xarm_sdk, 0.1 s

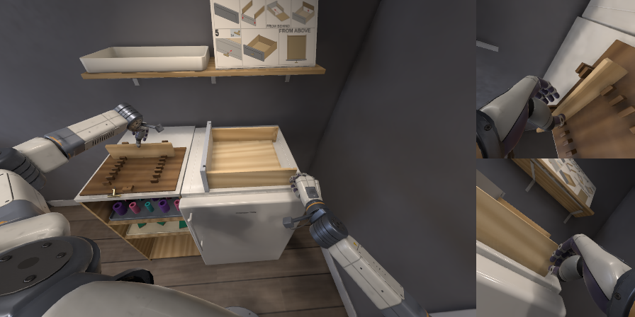R 581 -22 64, 64 30 -70, 64 30 71, 6, tips 15 37 125, 21 58 126, 4 57 125, -13 58 122, -27 60 109. L 529 685 111, -18 37 -91, -90 -44 1, 37, tips 15 -21 124, 21 -72 125, 4 -72 125, -13 -73 122, -27 -75 109. Base. Head 22 43. Camera 127 30 575, 68 27 -68, 37 -93 0
right.set_servo_cartesian([580.7, -22.4, 64.1, 134.8, 0.1, 115.3])
right.set_gripper_position(50)
right.move_thumb(15.5, 36.6, 124.8)
right.move_index(20.9, 57.6, 125.7)
right.move_middle(3.8, 56.9, 125.4)
right.move_ring(-12.9, 57.9, 121.5)
right.move_little(-27.2, 60.2, 109.1)
left.set_servo_cartesian([528.8, 684.9, 111.2, 179.6, 24.1, -64.4])
left.set_gripper_position(324)
left.move_thumb(14.7, -20.7, 124.0)
left.move_index(21.1, -72.2, 125.0)
left.move_middle(3.6, -72.4, 124.9)
left.move_ring(-13.1, -72.7, 121.9)
left.move_little(-27.0, -75.2, 109.4)
base.move(0.0, 0.0, 0.0)
head.move(21.9, 42.9)

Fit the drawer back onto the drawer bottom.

right.set_servo_cartesian([580.8, -22.2, 64.2, 134.8, 0.1, 115.3])
right.set_gripper_position(52)
right.move_thumb(15.5, 36.5, 124.8)
right.move_index(20.9, 57.5, 125.7)
right.move_middle(3.8, 57.1, 125.5)
right.move_ring(-12.9, 57.8, 121.5)
right.move_little(-27.3, 60.2, 109.1)
left.set_servo_cartesian([524.0, 694.0, 87.7, 180.2, 24.1, -64.2])
left.set_gripper_position(327)
left.move_thumb(14.7, -20.7, 124.1)
left.move_middle(3.6, -72.7, 125.0)
left.move_ring(-13.0, -73.0, 121.8)
left.move_little(-27.0, -75.3, 109.4)
base.move(-0.1, 0.2, 0.0)
